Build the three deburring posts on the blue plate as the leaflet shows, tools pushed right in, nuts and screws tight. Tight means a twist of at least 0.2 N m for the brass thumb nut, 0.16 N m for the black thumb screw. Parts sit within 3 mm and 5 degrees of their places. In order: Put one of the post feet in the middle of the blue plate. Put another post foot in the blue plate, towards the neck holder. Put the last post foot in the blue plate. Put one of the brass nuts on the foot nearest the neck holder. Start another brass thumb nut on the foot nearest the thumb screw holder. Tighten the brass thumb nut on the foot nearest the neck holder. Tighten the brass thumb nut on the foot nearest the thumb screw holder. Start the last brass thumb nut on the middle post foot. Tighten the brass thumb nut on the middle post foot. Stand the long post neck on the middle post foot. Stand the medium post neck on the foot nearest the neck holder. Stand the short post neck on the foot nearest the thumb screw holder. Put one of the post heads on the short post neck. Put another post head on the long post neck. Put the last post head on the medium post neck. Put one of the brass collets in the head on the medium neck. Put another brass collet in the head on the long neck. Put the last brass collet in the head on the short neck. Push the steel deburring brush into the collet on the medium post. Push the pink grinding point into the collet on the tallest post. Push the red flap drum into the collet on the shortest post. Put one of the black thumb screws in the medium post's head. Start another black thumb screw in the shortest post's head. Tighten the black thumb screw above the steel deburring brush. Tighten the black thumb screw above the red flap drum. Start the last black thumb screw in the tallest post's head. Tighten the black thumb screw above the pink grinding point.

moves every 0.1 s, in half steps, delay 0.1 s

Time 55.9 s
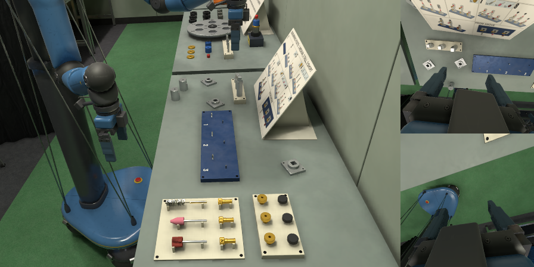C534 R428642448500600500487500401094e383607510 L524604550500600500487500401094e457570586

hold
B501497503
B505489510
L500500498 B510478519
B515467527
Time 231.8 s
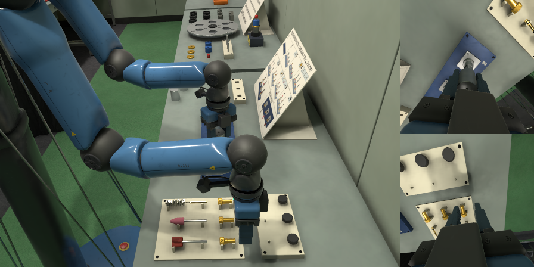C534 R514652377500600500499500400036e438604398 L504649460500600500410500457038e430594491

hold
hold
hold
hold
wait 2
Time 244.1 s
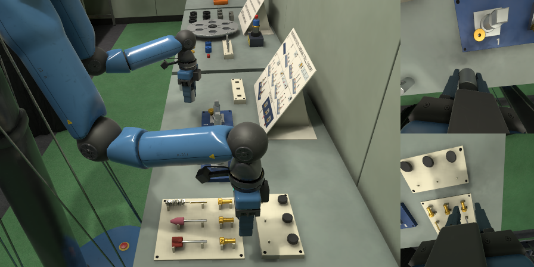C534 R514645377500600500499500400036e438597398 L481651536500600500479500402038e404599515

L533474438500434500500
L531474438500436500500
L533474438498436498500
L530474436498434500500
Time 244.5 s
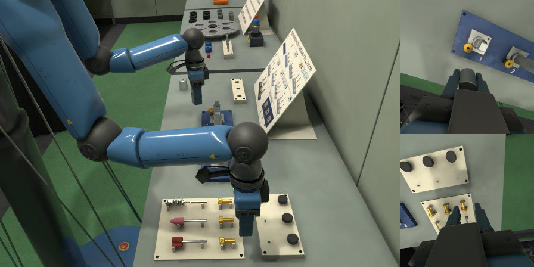C534 R514645377500600500499500400036e438597398 L488646522500600500528500404038e409597513

L532474436500434500500
L533474438500434500500
L533474438498434500500
L533474438498436498500
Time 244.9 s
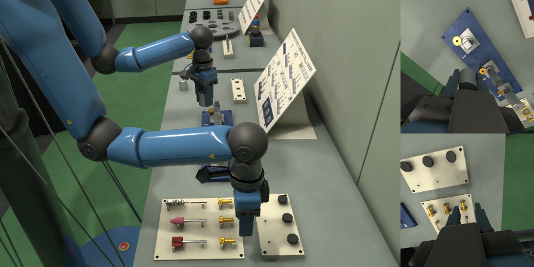C534 R514645377500600500499500400036e438597398 L495640507500600500571500430038e417595509

L531476438500436500500
L529478440500438500500
L526482447500444500500
L519492459498458498500
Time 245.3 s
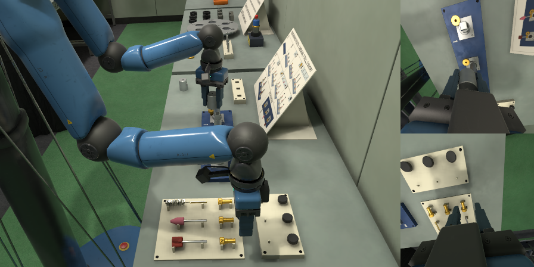C534 R514645377500600500499500400036e438597398 L502636494500600501595501469038e424592505

L513504474498474498500
L506510487500486500500
L502508496
L500506500
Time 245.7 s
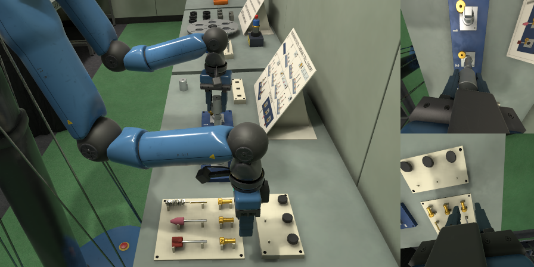C534 R514645377500600500499500400036e438597398 L504637491500600500598500481038e426591504

L498504502
L498502502
L500500500
hold
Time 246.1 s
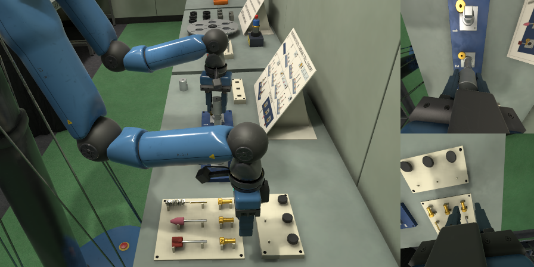C534 R514645377500600500499500400036e438597398 L504638491500600500598500481038e426591504

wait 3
L500500500
L502502500
L502504500
L502504500
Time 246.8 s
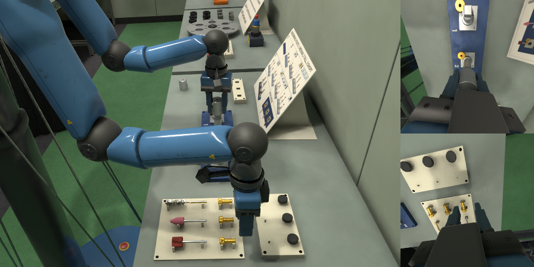C534 R514645377500600500499500400036e438597398 L504639491500600500598500481038e426591504

L500506500
L500504500
L498502500
hold
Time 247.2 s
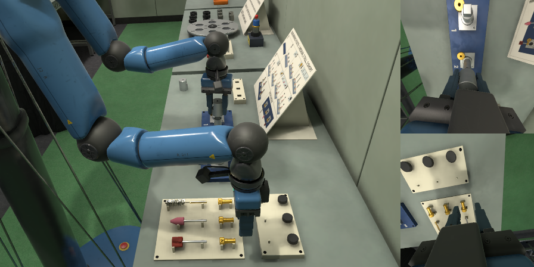C534 R514645377500600500499500400036e438597398 L504640491500600500598500481038e426591504

L500500500
hold
L500500500
L500506500
L498514500
L498518500
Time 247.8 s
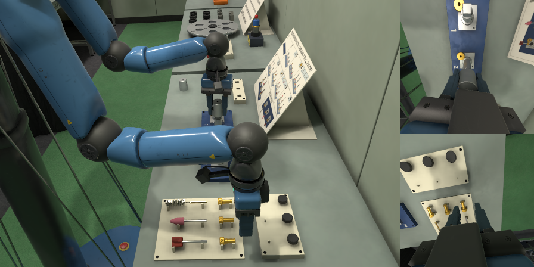C534 R514645377500600500499500400036e438597398 L504642491500600500598500481038e426591504

L500518500
L500510500
hold
hold
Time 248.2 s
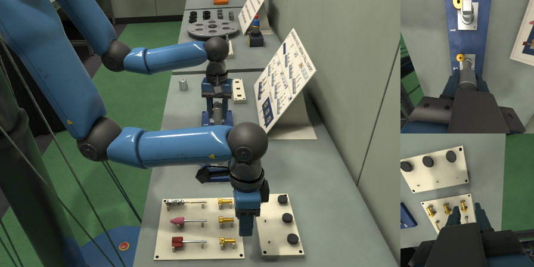C534 R514645377500600500499500400036e438597398 L504644491500600500598500481038e426591504

L500502500500500500526
hold
hold
hold
hold
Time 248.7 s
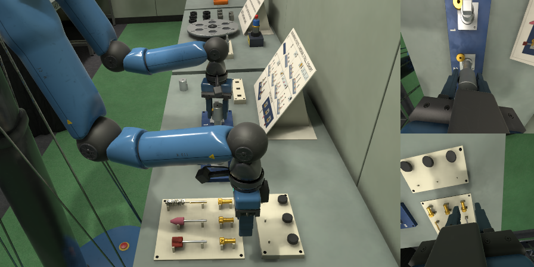C534 R514646377500600500499500400036e438597398 L504644491500600500598500481056e426591504

hold
L501498508
L503496522
L505494540
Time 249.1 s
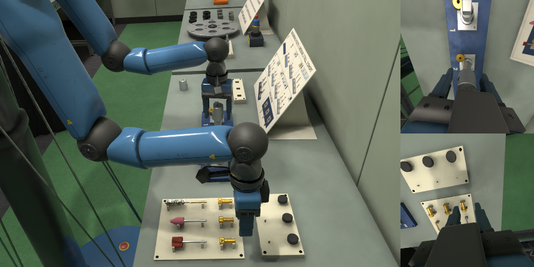C534 R514645377500600500499500400036e438597398 L504644492500600500598500481064e426591504

L503492558
L495492575
L481496589500498500500
L469498596
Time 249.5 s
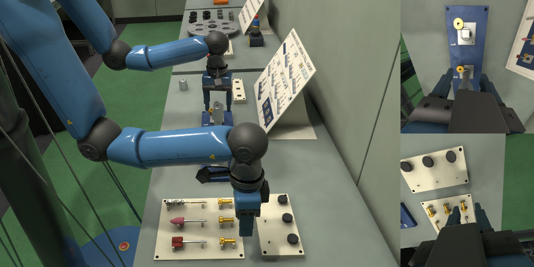C534 R514646377500600500499500400036e438597398 L504643506500600500598500481064e424592510

L461500595500498500500
L459500596500496500500
L461500595
L463498595502498500500
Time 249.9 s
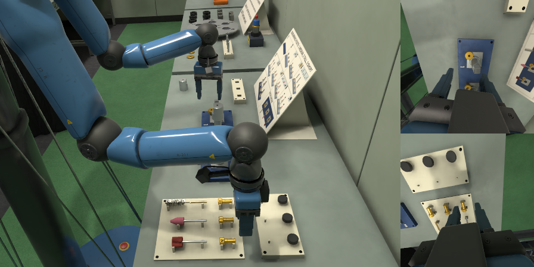C534 R514645377500600500499500400036e438597398 L496643528500600499599500484064e417595516

L463500597502498500500
L461500597
L461500595500496502500
L461500595
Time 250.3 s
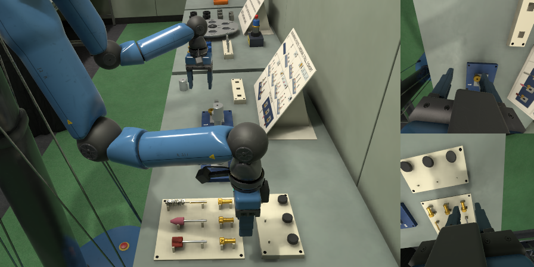C534 R514646377500600500499500400036e438597398 L488643549500600500599500485064e414596521

L461502595502498500500
L461506595502498500500
L463512595502496500500
L465518595
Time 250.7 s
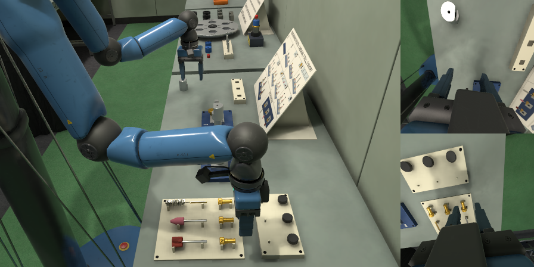C534 R514645377500600500499500400036e438597398 L479644570500600500599500487064e413595528

L463526593500498500500
L464532587500496500500
L467536581
L475536563
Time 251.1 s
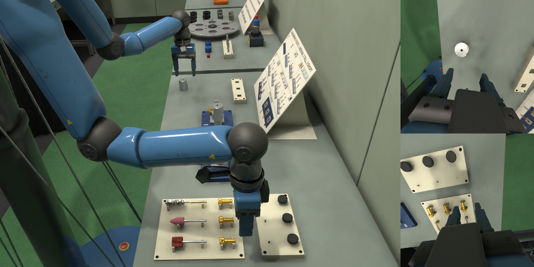C534 R514645377500600500499500400036e438597398 L472650590500600499599499490064e414592537

L485532540
L492524519
L497514506
L500508500
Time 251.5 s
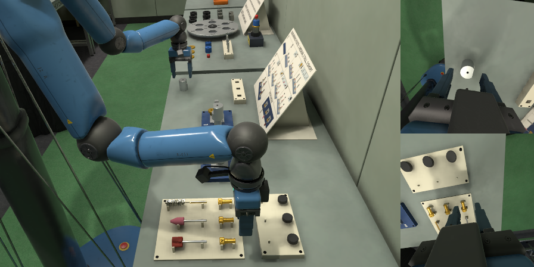C534 R514645377500600500499500400036e438597398 L468657598500600499599500490064e414591540

hold
L500502500
hold
L500500500
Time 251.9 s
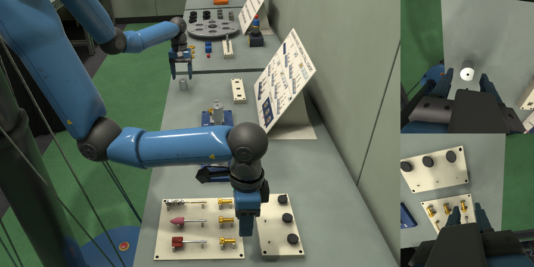C534 R514645377500600500499500400036e438597398 L469658598500600500599500490064e414591540

hold
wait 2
L500512500
L500528500500498500500
L502540500
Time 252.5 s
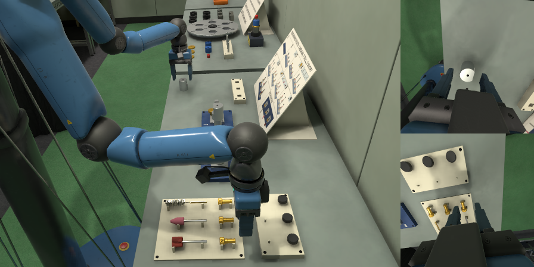C534 R514645377500600500499500400036e438597398 L469661598500600500600500490064e415591540

L502548500
L502544500
L500532500
L500514500
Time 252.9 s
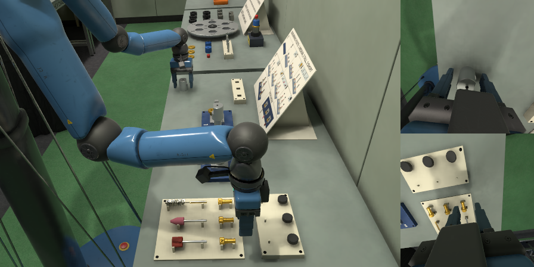C534 R514645377500600500499500400036e438597398 L469670598500600500600500490064e416589542

hold
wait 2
L500500500500500500460
L500500500500500500460
L500500500500500500460
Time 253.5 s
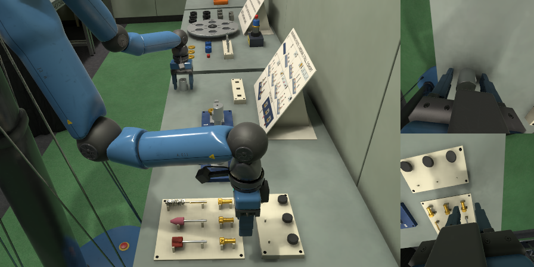C534 R514645377500600500499500400036e438597398 L469670598500600500600500490064e416589542

hold
L500500500500500500460
L500498500500500500460
hold
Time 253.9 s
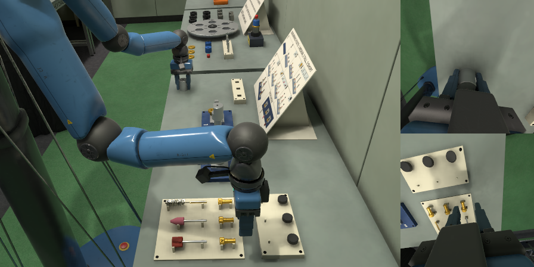C534 R514645377500600500499500400036e438597398 L469670598500600500600500490039e417589542

L502486496500506500500
L506476487500514500500
L515470472500532500500
L519470457500548500500
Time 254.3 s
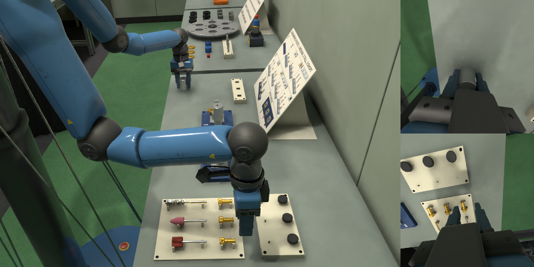C534 R514645377500600500499500400036e438597398 L470667596500600500598500482038e416590539

L522472449500558500500
L526476445500564500500
L527480444500566500500
L527480444500566500500
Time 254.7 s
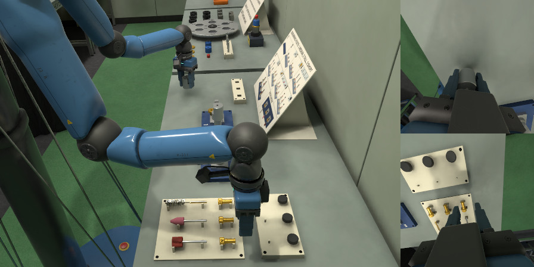C534 R514645377500600500499500400036e438597398 L476661585500600500580500440038e415593533

L526480445500566500500
L526480445500566500500
L526480445498566500500
L527478444498566500500
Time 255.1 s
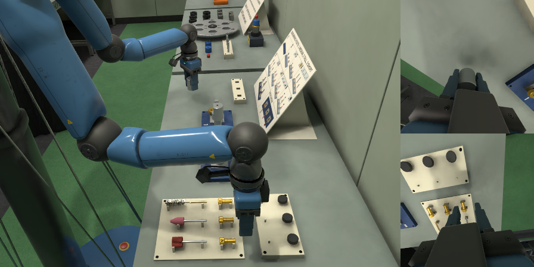C534 R514645377500600500499500400036e438597398 L481657572500600500541500409038e415594528

L527478444500566500500
L526478445500566500500
L526480445500566500500
L527480444500566500500
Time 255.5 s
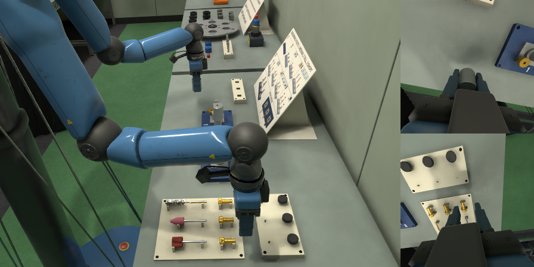C534 R514645377500600500499500400036e438597398 L487653560500600500491500400038e416594524

L527478444500566500500
L527478444498566500500
L526480445498564500500
L526478445500564500500
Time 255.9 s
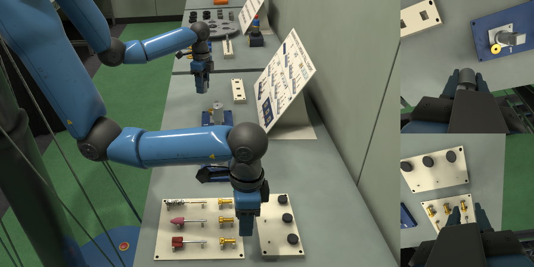C534 R514645377500600500499500400036e438597398 L493648547500600500444500417038e418594521

L527478444500566500500
L527478444500566498500
L526478445500566500500
L526480445500566500500
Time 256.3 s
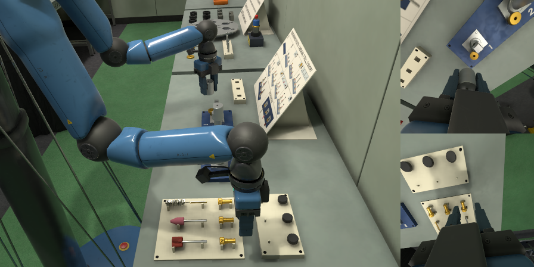C534 R514645377500600500499500400036e438597398 L499644535500600500411500455038e422593517

L524486451498560500500
L521492457498550500500
L514500470500534500500
L508508483500520500500
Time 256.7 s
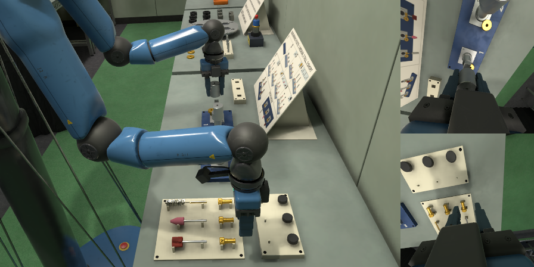C534 R514646377500600500499500400036e438597398 L504641525500600500400500496038e426591515

L503510492
L500508498500502498500
L498504500
L498502502
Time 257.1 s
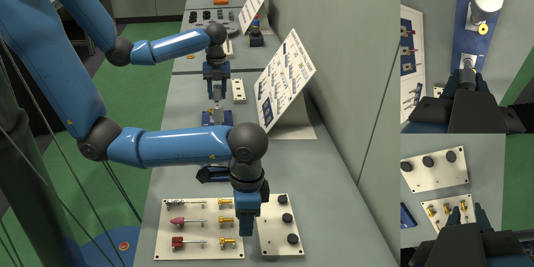C534 R514645377500600500499500400036e438597398 L505644523500600500400500502038e425592514

hold
L500500500
hold
hold
hold
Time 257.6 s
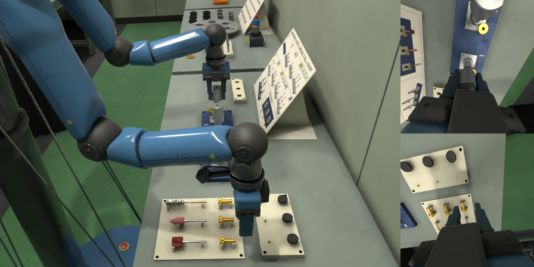C534 R514646377500600500499500400036e438597398 L505644523500600500400500502038e425592514

L498502500
L498504498
L498504498
L498504500
L498506500
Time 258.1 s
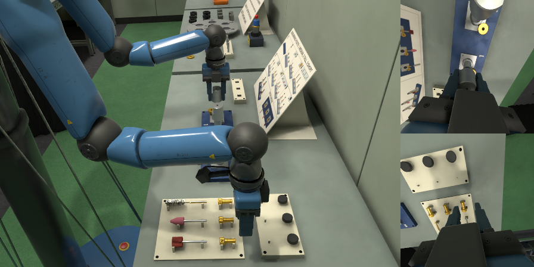C534 R514645377500600500499500400036e438597398 L505645523500600500400500502038e425592514

L500504500
L500502500
hold
hold
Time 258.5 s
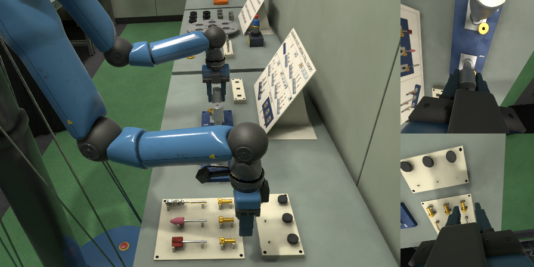C534 R514645377500600500499500400036e438597398 L505646523500600500400500502038e425592514

L500506500
L500516500
L500520500
L500516500
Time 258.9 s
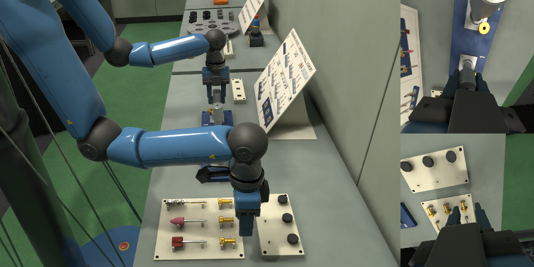C534 R514645377500600500499500400036e438597398 L505649523500600500400500502038e425592514

L498510500
hold
hold
R500500500500500500490 L500504500500498500514
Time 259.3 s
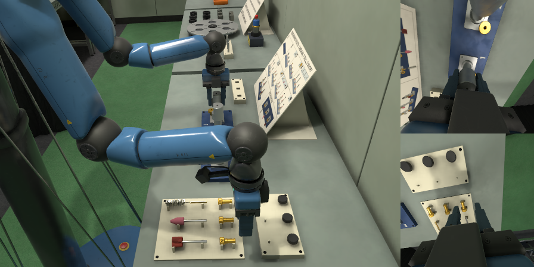C534 R514645377500600500499500400036e438597398 L504650523500600500400500502038e425592514

hold
hold
hold
hold
